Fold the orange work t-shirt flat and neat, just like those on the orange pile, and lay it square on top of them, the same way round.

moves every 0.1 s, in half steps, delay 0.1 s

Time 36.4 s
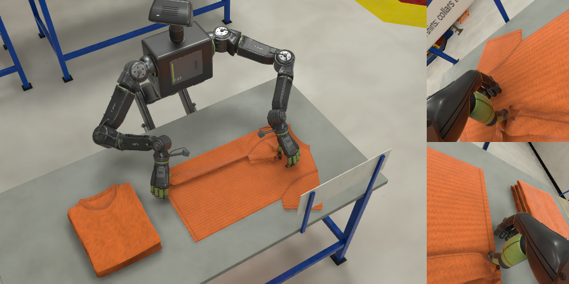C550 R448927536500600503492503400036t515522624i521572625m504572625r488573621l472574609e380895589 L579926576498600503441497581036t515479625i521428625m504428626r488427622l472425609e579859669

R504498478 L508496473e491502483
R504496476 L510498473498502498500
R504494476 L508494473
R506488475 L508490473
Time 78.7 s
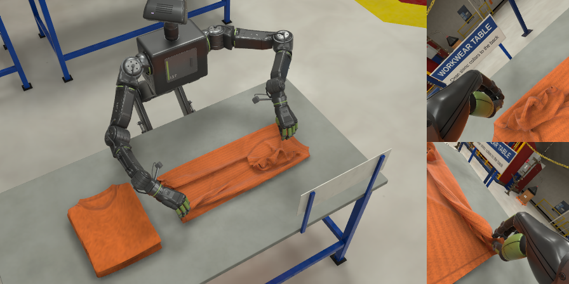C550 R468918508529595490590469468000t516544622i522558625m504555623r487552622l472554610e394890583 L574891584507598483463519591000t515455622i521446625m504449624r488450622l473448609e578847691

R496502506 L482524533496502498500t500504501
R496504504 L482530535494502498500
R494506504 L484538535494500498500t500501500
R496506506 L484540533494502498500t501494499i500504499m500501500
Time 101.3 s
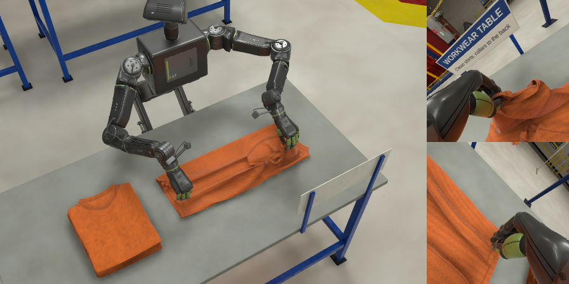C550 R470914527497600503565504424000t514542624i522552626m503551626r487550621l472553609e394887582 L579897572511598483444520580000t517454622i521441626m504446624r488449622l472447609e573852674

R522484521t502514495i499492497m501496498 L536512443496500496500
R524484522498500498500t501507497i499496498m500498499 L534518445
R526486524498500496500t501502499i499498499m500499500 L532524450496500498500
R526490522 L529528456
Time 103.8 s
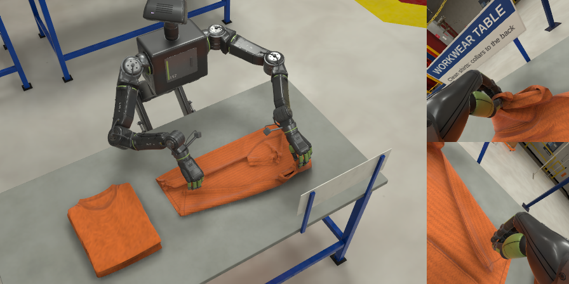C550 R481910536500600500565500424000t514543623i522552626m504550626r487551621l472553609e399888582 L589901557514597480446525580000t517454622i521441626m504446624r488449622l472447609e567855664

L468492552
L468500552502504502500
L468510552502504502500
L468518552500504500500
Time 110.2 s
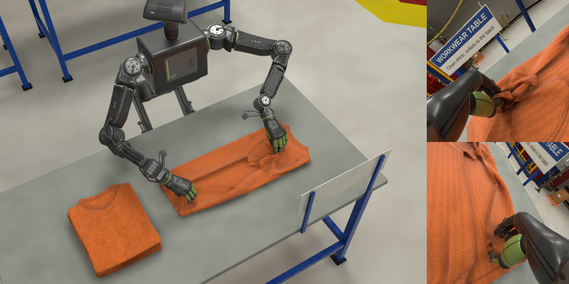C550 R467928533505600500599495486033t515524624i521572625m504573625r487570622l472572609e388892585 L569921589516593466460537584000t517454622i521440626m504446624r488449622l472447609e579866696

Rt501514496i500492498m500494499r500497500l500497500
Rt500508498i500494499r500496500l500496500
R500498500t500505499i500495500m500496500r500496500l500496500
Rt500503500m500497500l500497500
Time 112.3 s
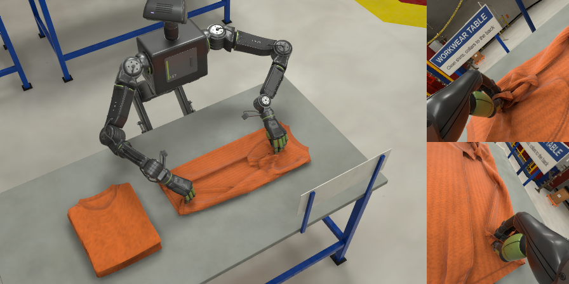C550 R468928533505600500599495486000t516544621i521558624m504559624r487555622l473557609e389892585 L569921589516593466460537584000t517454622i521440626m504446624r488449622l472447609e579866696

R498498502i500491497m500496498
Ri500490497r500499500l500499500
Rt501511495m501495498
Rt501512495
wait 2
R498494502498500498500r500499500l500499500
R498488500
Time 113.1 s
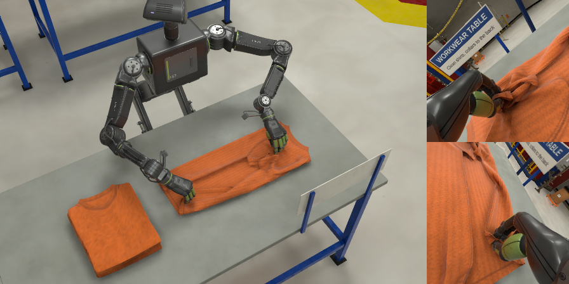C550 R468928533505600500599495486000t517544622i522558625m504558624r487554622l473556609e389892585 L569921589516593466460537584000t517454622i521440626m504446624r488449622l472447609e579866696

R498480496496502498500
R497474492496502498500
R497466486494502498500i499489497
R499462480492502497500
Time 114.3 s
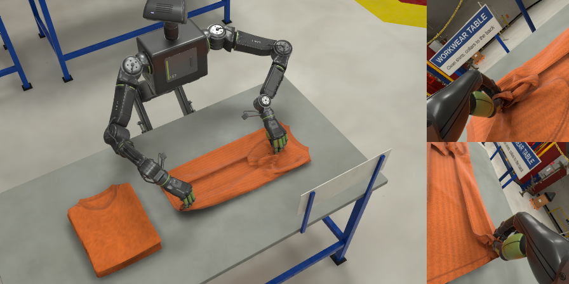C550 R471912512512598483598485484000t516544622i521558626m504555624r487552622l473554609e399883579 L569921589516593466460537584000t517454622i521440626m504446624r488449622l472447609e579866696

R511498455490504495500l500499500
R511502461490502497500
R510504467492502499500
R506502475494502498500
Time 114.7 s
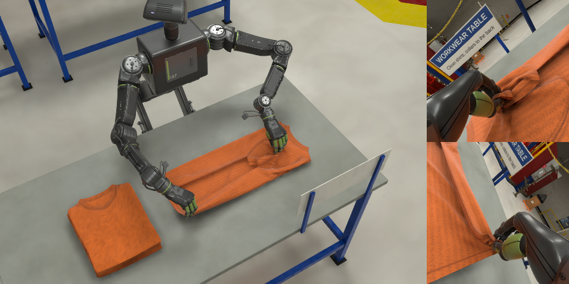C550 R474912503515596477597481483000t516544622i521557626m504555624r487551622l472553609e404881578 L569921589516593466460537584000t517454622i521440626m504446624r488449622l472447609e579866696

R503502484496502498500
R502500494 Lr500501500
R498498500
R494496504500500500500
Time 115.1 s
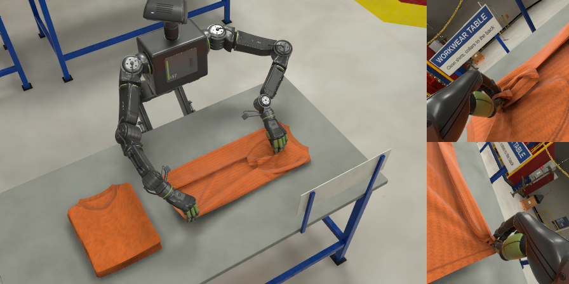C550 R475913498515595474596480483000t516544622i521557626m504555624r487551622l472553609e408879578 L569921589516593466460537584000t517454622i521440626m504446624r488449622l472447609e579866696

R489498511502498502500
R483498519506496504500
R480500526508496505500
R478502528509496507500
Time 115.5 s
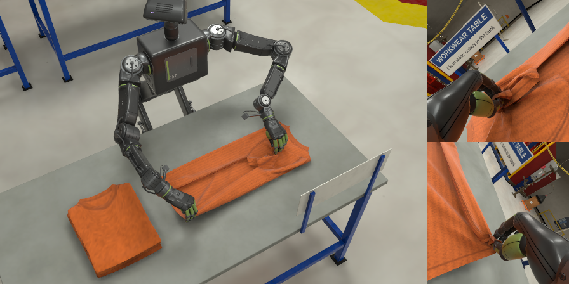C550 R473913500514596476597481484000t516544622i521557626m504555624r487551622l472553609e406880578 L569921589516593466460537584000t517454622i521440626m504446624r488450622l472447609e579866696

R476506528509494507500
R478510528511494507500
R478514528511494507500
R482516525511494507500
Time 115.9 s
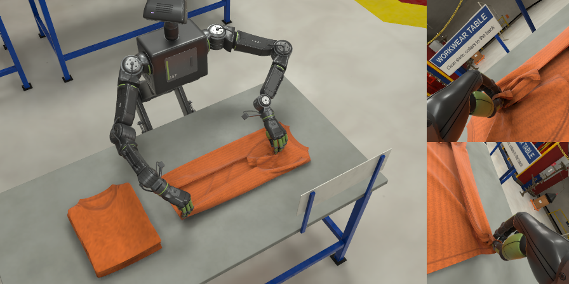C550 R468915507509598485598489486000t516544622i521557626m504555624r487551622l472553609e401882579 L569921589516593466460537584000t517454622i521440626m504446624r488450622l472447609e579866696

R483522521511494507500
R485524517510494505500
R487524515508496505500
R493520511506496506500
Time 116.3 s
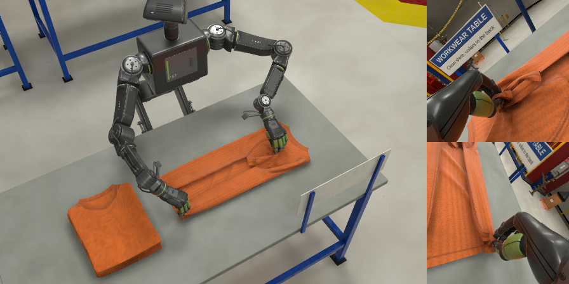C550 R464920511506599492599494490000t516544622i521557626m504555624r487551622l472553609e401882579 L569921589516593466460537584000t517454622i521440626m504446624r488450622l472447609e579866696

R494514506
R498508504502498502500
hold
hold
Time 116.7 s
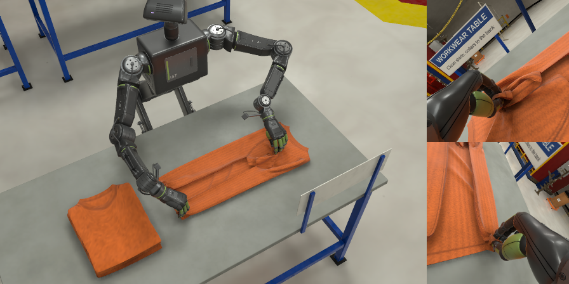C550 R463924513503600495600497492000t516544622i521557626m504555624r487551622l472553609e402882579 L569921589516593466460537584000t517454622i521440626m504446624r488450622l472447609e579866696

hold
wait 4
R496498502 L498498506502502500500t502481491
Rt501508497i500492497m500498499r500502500l500503500 L497498508506502502500t501489495i499514495m501502499r500497500l500498500
R496498502t500497501i500498499m500502501r500506500l500506500 L495498508506500504500t499502501i499506498m500497501r500493500l500494500
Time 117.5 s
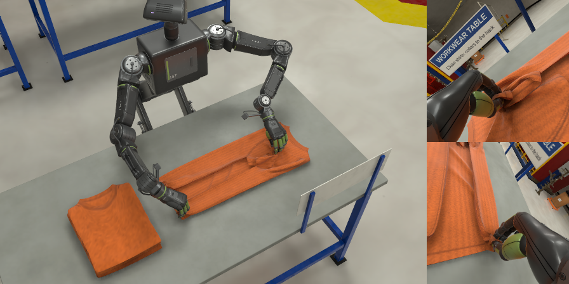C550 R463924513503600495600497492000t516544622i521557626m504555624r487551622l472553609e402882579 L569921590516593467460537584000t517454622i521440626m504446624r488450622l472447609e579866696

R496498502t499488502i500504500m500507501r500511500l500509500 L495500508506500504500t498513502i500499499m500493501r500489500l500492500
R496498502t499487502i500505500l499508500 L495500510508500503500t498515502i500497499m500492501l499492500
R496498504t500489501i500506500m500506500r500506500l500507500 L495498508508500503500t499513502r500494500l500493500
R496498504i500504500m500504500r500504500l500505500 L495498508506500504500i500495500m500495501r500495500l501494500
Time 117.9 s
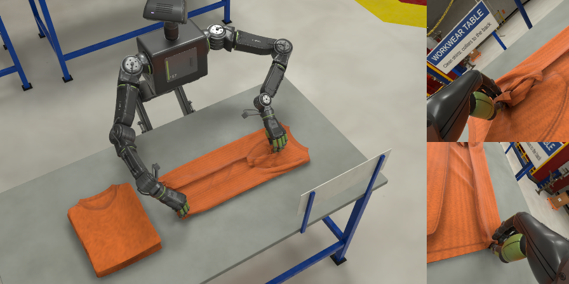C550 R462924513503600495600497492011t515534624i521560625m504561625r487561622l472562609e402883579 L568921591513595472460531586009t515464624i521440625m504440625r488440622l472439609e579864696

R496498504t500495500i500505500m500505500r500505500l501506500 L497500508506500504500t500505500i500495500m500495500r500494500l501494500
L497498508506500504500
R496498502t500495500i500505500m500505500r500505500l500505500 L497498508508500503500t500504500i500496500m500496500r500496500l500496500
R496498502 L495498508508500501500t500504500i500496500m500497500r500497500l500496500
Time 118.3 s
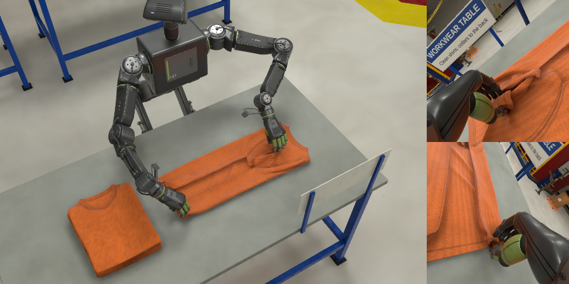C550 R462924513503600495600497492025t515527624i521567625m504567625r487567622l473569609e401883579 L566921593510597478459525588024t515473624i521434625m504433625r488433622l472431609e579862695

R496498502t500495500i500505500m500505500r500505500l500505500 L495500508506500502500t500505500i500495500m500495500r500495500l500495500
R496498504i500503500m500503500 L495500508506500504500l500496500
R496498504 L497498508506500504500
R496498502 L495498510506498504500
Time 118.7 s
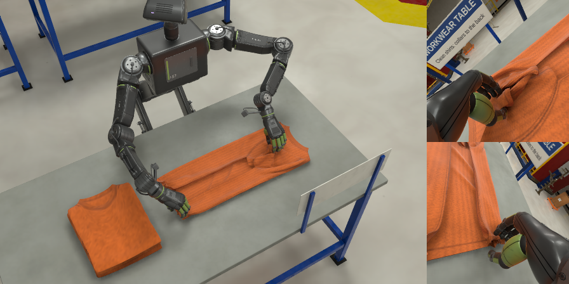C550 R461924513503600495600497492035t515522624i521572625m504572625r487572622l473574609e400883579 L566922595508598482458520589034t515478624i521429625m504429625r488428622l472426609e579861695

R494498502 L493502513506498502500
R492498503 L489504519506496504500
R490498503 L486504525508494505500
R486498505502500502500 L484504529510494505500
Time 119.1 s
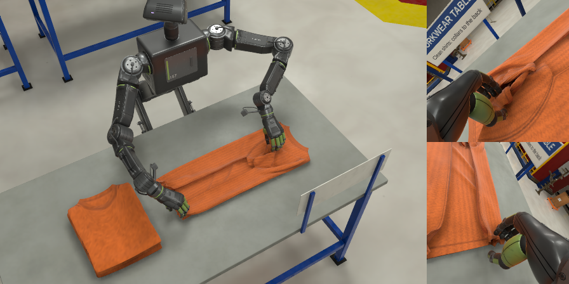C550 R460924513503600495600497492036t515521624i521572625m504572625r487573622l473575609e399883579 L564922598506599487456514589035t515478624i521428625m504428625r488427622l472425609e579861695

R486498505e490494499 L484504529510496505500
R486496505 L484504529510496505500
R484494503 L484502529510494505500
R486492503502500500500 L484500527508494503500e500490498
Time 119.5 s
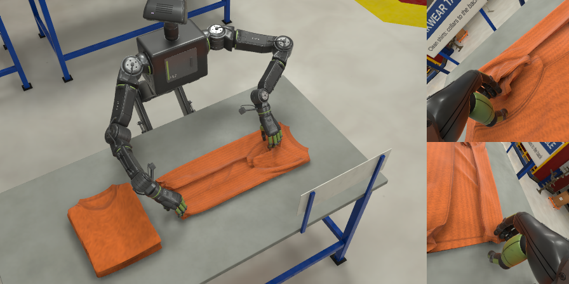C550 R457924514502600496600498492036t515521624i521572625m504572625r487573622l473575609e396883579 L560924604502600495452506588035t515478624i521428625m504428625r488427622l472425609e579860696

R486492503 L484498527506496504500
R486488503 L484496527
R488486505502500502500 L486494527
R490482505 L486490525
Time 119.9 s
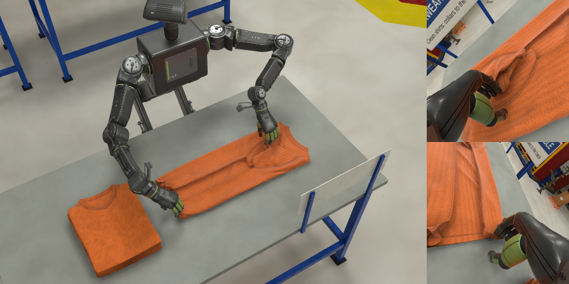C550 R454923514502600498600498492036t515521624i521572625m504572625r487573622l473575609e394882579 L556924611500600500449500586035t515478624i521428625m504428625r488427622l472425609e580859699

R490478505 L488488523
R490474505 L490484523
R492472505502500502500 L489480521
R494466504 L489474519
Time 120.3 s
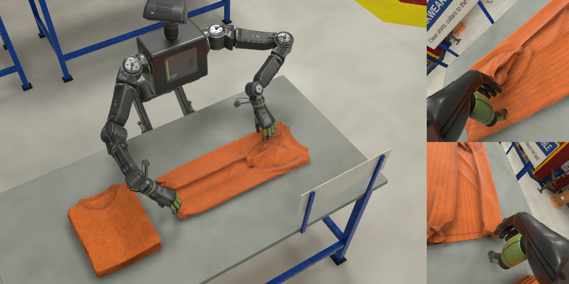C550 R452919515501600498600499492036t515521624i521572625m504572625r487573622l473575609e393881579 L554921615500600500449500586035t515478624i521428625m504428625r488427622l472425609e580858702

R494464504 L491468517
R494464504 L493464513
R496468504502500500500 L493460511
R498476504 L495466508
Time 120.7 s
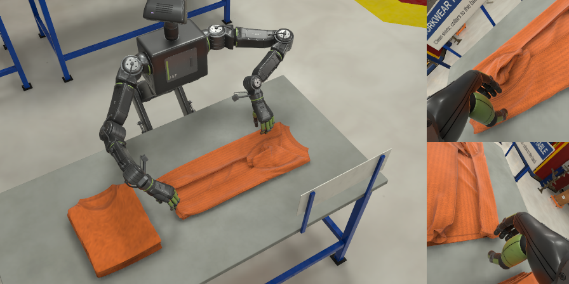C550 R451912515500600499600500492036t515521624i521572625m504572625r487573622l473575609e392878579 L552915618500600499449501586035t515478624i521428625m504428625r488427622l472425609e581856704

R500484502 L498476504
L500488502
R500496502
hold
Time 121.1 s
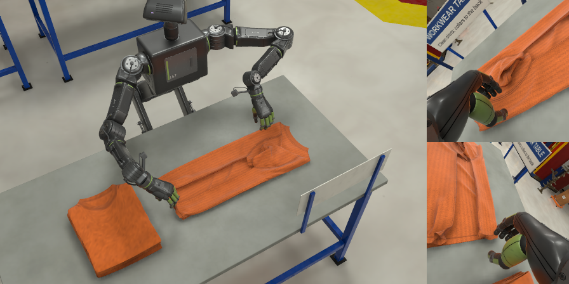C550 R450908515500600500600500492036t515521624i521572625m504572625r487573622l473575609e392877578 L551910619500600500450500586035t515478624i521428625m504428625r488427622l472425609e581854705

hold
L502498496r500501500
L503498490500498498500
L506500477500496498500
L512502469500494500500t501499500l500501500
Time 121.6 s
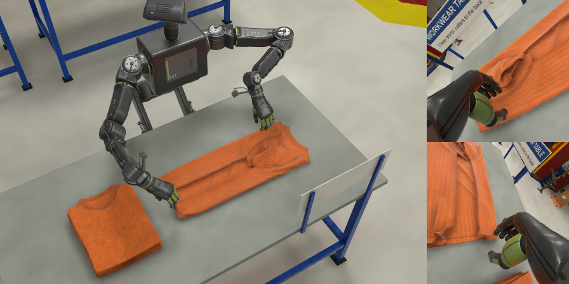C550 R451908515500600500600500492036t515521624i521572625m504572625r487573622l473575609e392876578 L552910618500600500449500586035t515478624i521428625m504428625r488428622l472425609e581854704

L513506463498492500500t501494500i500503500m500501500
L513510461498492498500t501500500i499500500m501500500r500501500
L512514465498490498500t500496500i500502500m500502500
L510516473498490498500t500501500i500501500l500501500
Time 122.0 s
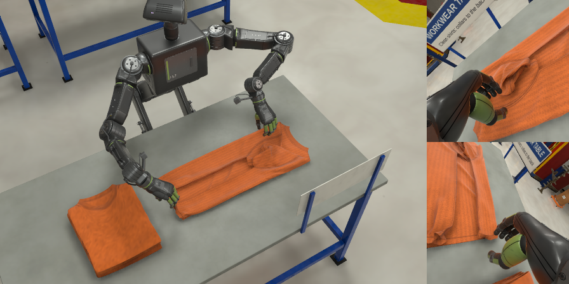C550 R451908515500600500600500492036t515521624i521572625m504572625r487573622l473575609e392877578 L555912609501600499445501583031t515475624i521430625m504428625r488428622l472426609e580855697

L509520479498490498500i500501500
L507526483498492498500
L505526490498492500500t500501500e495508480
L502524494498494500500t500499500r500501500l500501500
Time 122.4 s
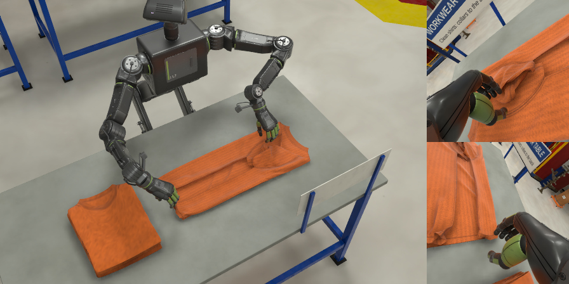C550 R450908515500600500600500492036t515521624i521572625m504572625r487573622l473575609e392877578 L557917604502600498439502579031t515476624i521430625m504430625r488429622l472427609e579857691

L500516498498496498500t499500500
L500510502498496498500t499500500
Lt500501500
L500500502
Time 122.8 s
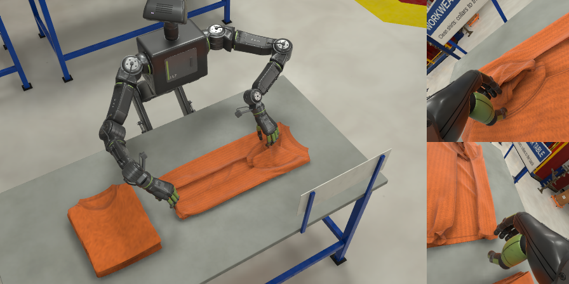C550 R450908515500600500600500492036t515521624i521572625m504572625r487573622l473575609e392877578 L557921603503600497435504576031t515476624i521430625m504430625r488430622l472428609e578859689

hold
hold
L498500502
L498504502t500499500
L498510500
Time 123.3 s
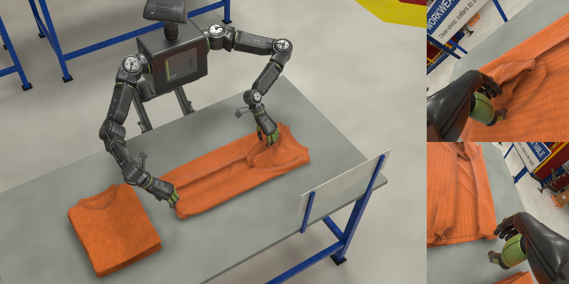C550 R450908515500600500600500492036t515521624i521572625m504572625r487573622l473575609e392877578 L557921603503600497435504576031t515477624i521430625m504430625r488430622l472428609e578859689

L498514498
L498516500
L498516500
L500512500
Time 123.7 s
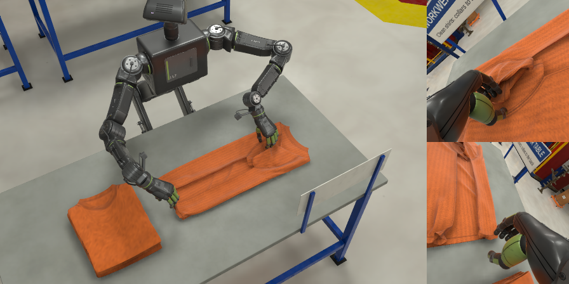C550 R450908515500600500600500492036t515521624i521572625m504572625r487573622l473575609e392877578 L557925602503600497435504576030t515476624i521430625m504430625r488430622l472428609e578861688

L500506500r500504500l500504500
L500502500t500494499i500503500m500501500r500505500l500505500
Lt501488497i500506499m500503499
L500500500t501483496i500508498m500505499r500503500l500503500
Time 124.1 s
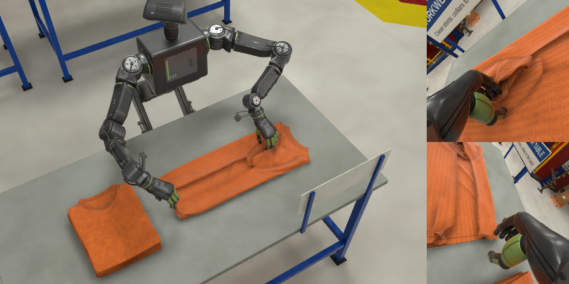C550 R450908515500600500600500492036t515521624i521572625m504572625r487573622l473575609e392877578 L557926602503600497435504576029t515474624i521431625m504430625r488433622l472431609e577862687

L500500500i500507498
L500500500t501492498i500506499m500504500r500503500l501503500
Lt501496499m500503500r500503500l501503500
L500498500t500497499i500504499m500503499r500503500l500503500
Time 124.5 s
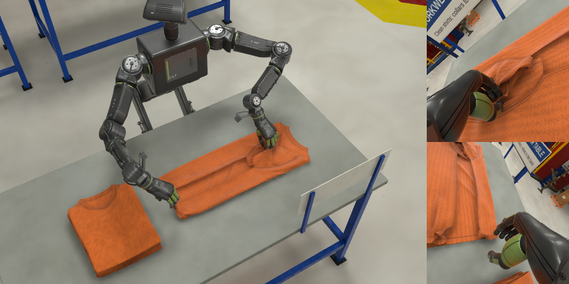C550 R450908515500600500600500492036t515521624i521572625m504572625r487573622l473575609e392877578 L557927601503600497435504576006t516458620i521440623m504435624r488436622l472435609e577862687

L502498500t500497499m500503499r500503500l500503500
Li500503500m500503500
Lt500497500i500503500
L502498500t500496499m500502500r500502500l500501500
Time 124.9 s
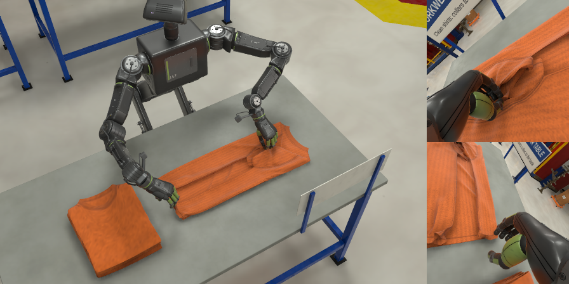C550 R451908515500600500600500492036t515521624i521572625m504572625r487573622l473575609e392877578 L557927601503600497435504576001t516456620i521442624m504439624r488440622l473439609e577862687

Lt500495499i500504499m500502500r500503500l500502500
Li500505499m500503500l500503500
L502498500t500495499
Lt501494498i499506498r500502500l500502500
L502500500t501493498m500503499r500502500l500502500
